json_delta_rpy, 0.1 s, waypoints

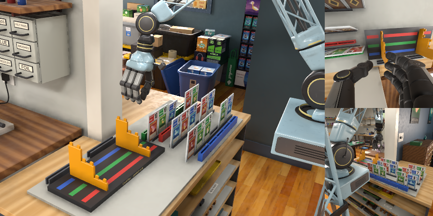R 702 173 252, 3 14 -99, 19 97 14, 32, tips 0 -28 176, 30 26 178, 0 26 178, -30 27 178. Base. Camera 92 1245 743, 39 -83 -40, -89 -45 5

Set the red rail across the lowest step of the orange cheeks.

{"arm": {"position": {"x": -26.5, "y": -122.7, "z": 13.9}, "rotation": {"roll": -3.1, "pitch": 1.0, "yaw": -32.2}, "thumb": {"thumb_x": 0.0, "thumb_y": -0.2, "thumb_z": 0.0}, "index": {"index_x": 0.0, "index_y": 0.5, "index_z": -0.1}, "middle": {"middle_x": 0.0, "middle_y": 0.5, "middle_z": -0.1}, "ring": {"ring_x": 0.0, "ring_y": 0.1, "ring_z": -0.1}}, "base": {"forward": 0.8, "left": 0.0, "turn_left": 0.0}}
